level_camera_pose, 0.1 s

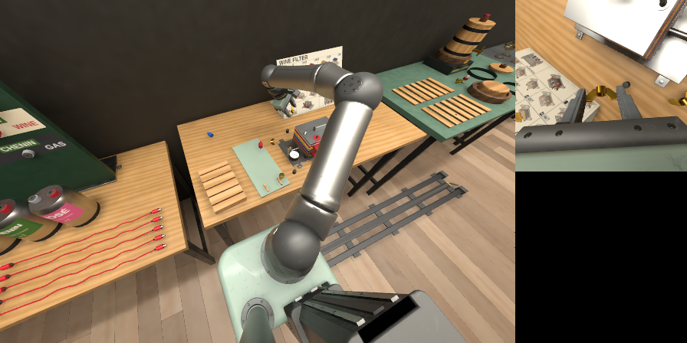R 163 528 715, 51 83 22, -45 47 -76, 45. Base. Camera 677, 0 83 56, 100 0 0
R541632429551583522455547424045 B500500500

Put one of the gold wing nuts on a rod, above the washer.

R544628423536588531438547438039
